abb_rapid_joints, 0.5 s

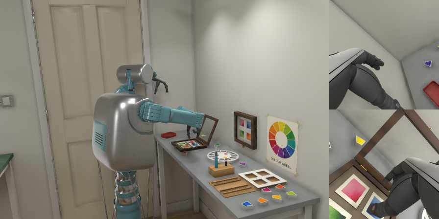R joints 83 6 -85 83 36 -92 91, 568 11 72, 0 0 -100, 97 -26 0, 34, tips 15 12 125, 15 79 126, 6 43 74. L joints 107 60 -58 90 76 -96 26, 551 380 373, 0 0 -100, -100 0 0, 96, tips 15 12 123, 21 -106 124, 4 -106 125. Torso joints 257. Base. Camera -629 -1401 622, 55 81 -18, 82 -57 -5
T_ROB_R: MoveAbsJ [82.9,5.6,-85.2,83.0,35.8,-91.7,90.8], vmax, fine, tool0;
T_ROB_R: g_MoveTo 33.8;
T_ROB_R: Set_thumb [15.3,12.3,124.7];
T_ROB_R: Set_index [15.5,78.8,125.9];
T_ROB_R: Set_middle [6.0,43.4,74.0];
T_ROB_L: MoveAbsJ [106.9,59.9,-57.6,90.2,75.6,-95.9,25.5], vmax, fine, tool0;
T_ROB_L: g_MoveTo 96.0;
T_ROB_L: Set_thumb [15.2,12.0,123.1];
T_ROB_L: Set_index [21.2,-105.7,124.2];
T_ROB_L: Set_middle [4.1,-106.2,125.3];
Set_torso [257.4];
Set_base [0.0,0.0,0.0];

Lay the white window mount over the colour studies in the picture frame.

T_ROB_R: MoveAbsJ [83.4,36.6,-82.3,110.8,40.8,-85.3,79.2], vmax, fine, tool0;
T_ROB_R: g_MoveTo 28.3;
T_ROB_R: Set_thumb [15.3,17.1,124.2];
T_ROB_R: Set_index [15.5,77.2,124.9];
T_ROB_R: Set_middle [6.0,43.4,75.0];
T_ROB_L: MoveAbsJ [106.8,60.0,-57.6,90.4,75.6,-95.8,25.6], vmax, fine, tool0;
Set_torso [258.4];
Set_base [0.0,-0.2,0.0];
